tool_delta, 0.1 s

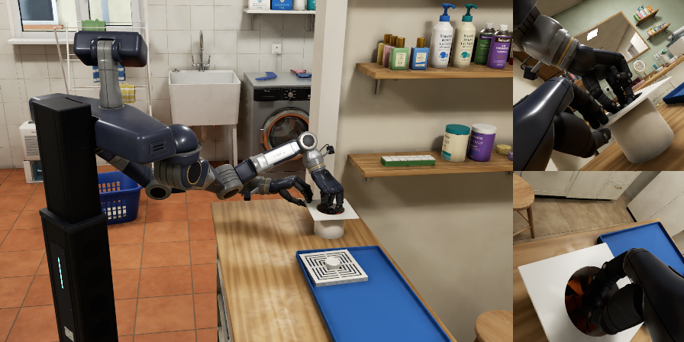R 263 728 1519, 0 100 0, 68 0 -73, 18, tips 15 27 124, 24 59 125, 6 60 125, -10 43 56, -22 42 51. L 187 725 1570, 78 57 -25, -54 82 18, 5, tips 16 -36 124, 21 -55 125, 5 -57 124, -12 -51 122, -28 -53 109. Base. Camera 815, 1 37 93, 100 -2 0

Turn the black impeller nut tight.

R500499500500500495487t500499500i500501500m500501500r500500500l500500500 L500501501499500500495t500484494i500505498m500511495r500500500l500500500 B500500500
